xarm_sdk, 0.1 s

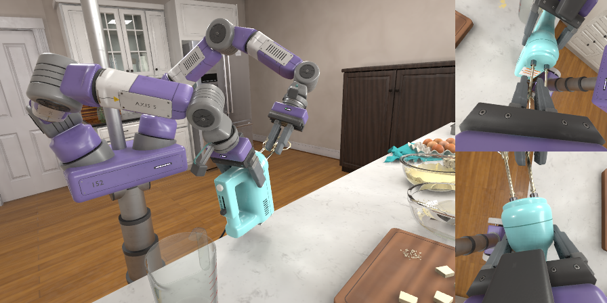R 506 166 178, -15 50 -86, 96 29 0, 80. L 491 287 225, 1 -62 -79, -91 -32 24, 18. Camera 979 -208 427, -79 55 -28, 59 81 -8
right.set_servo_cartesian([505.7, 165.9, 178.3, -180.0, -31.2, 107.1])
right.set_gripper_position(727)
left.set_servo_cartesian([491.5, 286.8, 224.9, 162.8, -34.4, -60.7])
left.set_gripper_position(167)

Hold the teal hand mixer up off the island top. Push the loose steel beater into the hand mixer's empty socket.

right.set_servo_cartesian([506.9, 165.6, 179.3, -180.0, -31.2, 105.1])
right.set_gripper_position(637)
left.set_servo_cartesian([495.8, 294.6, 253.9, 162.9, -34.4, -60.9])
